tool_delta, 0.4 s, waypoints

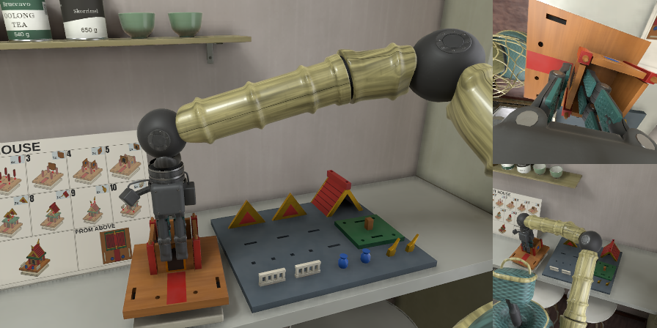R -149 410 614, 0 100 -1, -18 1 98, 24. Camera 535, -1 36 93, 100 2 0

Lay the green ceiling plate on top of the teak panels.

R472508445500500511500
